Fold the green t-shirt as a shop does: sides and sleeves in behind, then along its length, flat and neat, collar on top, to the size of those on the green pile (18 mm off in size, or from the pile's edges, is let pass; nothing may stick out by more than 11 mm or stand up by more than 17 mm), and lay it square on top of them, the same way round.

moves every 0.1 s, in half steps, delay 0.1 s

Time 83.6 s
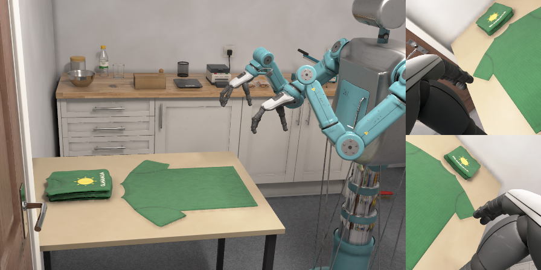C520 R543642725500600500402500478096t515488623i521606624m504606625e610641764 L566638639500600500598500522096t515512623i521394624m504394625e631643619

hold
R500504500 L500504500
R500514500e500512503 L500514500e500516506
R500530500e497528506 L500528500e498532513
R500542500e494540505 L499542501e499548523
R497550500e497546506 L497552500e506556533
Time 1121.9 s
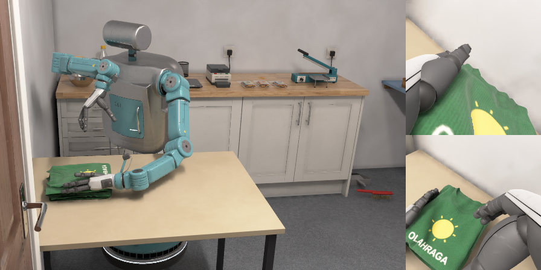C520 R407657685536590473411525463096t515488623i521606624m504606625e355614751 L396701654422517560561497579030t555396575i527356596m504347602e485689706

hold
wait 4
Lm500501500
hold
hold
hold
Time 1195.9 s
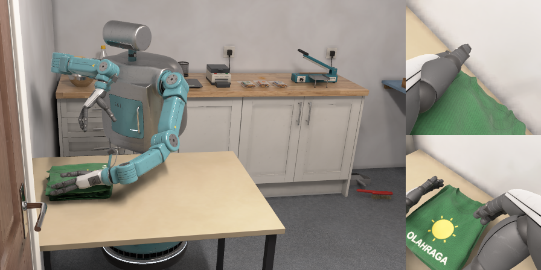C520 R407657685536590473411525463096t515488623i521606624m504606625e355614751 L388695648429518568565477573030t555396575i527357597m504347601e471679697

L498496510
L498496510
L498498510
L498500510
L498500510
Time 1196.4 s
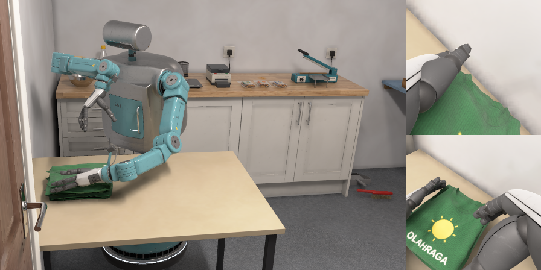C520 R407657685536590473411525463096t515488623i521606624m504606625e355614751 L388695651429518568565477573030t555396575i527357597m504347601e473681699

L497498508
L497500508
L498500507
L500500506
L500500503
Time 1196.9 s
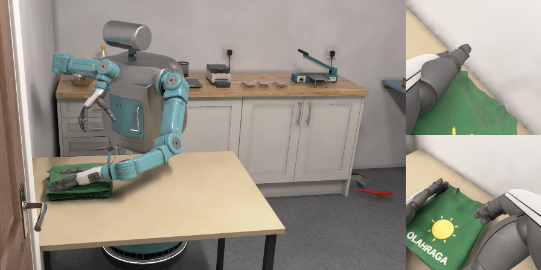C520 R407657685536590473411525463096t515488623i521606624m504606625e355614751 L387695653429518569565477573030t555396575i527357597m504347601e474683700

hold
hold
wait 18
L502500493
L503500486
L505500482
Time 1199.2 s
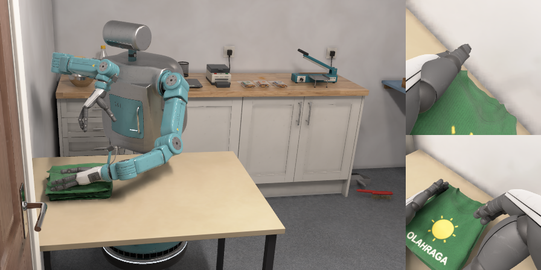C520 R407657685536590473411525463096t515488623i521606624m504606625e355614751 L387695652429518568565477573030t555396575i527357597m504347601e474682699

L506500480
L508500479
L508500482
L509500486
L510500490
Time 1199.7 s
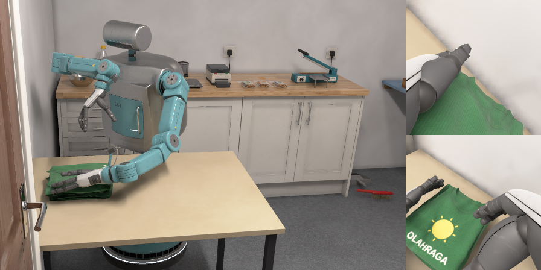C520 R407657685536590473411525463096t515488623i521606624m504606625e355614751 L389695648429518569565477573030t555396575i527357597m504347601e471678696

L512500495
L514500498
L520502501
L521502502
L523504504
